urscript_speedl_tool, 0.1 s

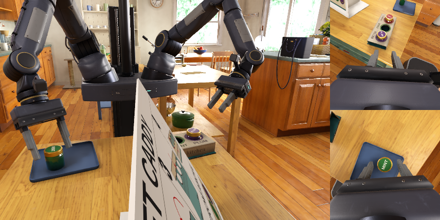R -282 276 508, 35 89 -29, -64 0 -77, 69. L 174 226 718, -62 61 -48, -61 -1 79, 37. Camera 1131, 0 32 95, 100 -1 0

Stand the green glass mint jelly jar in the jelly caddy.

speedl(in_tool([0.000, 0.000, 0.000, 0.01, -0.02, 0.00]), a=5) # right
rq_move(174) # right
speedl(in_tool([0.000, 0.000, 0.000, 0.00, 0.00, 0.00]), a=5) # left
rq_move(168) # left
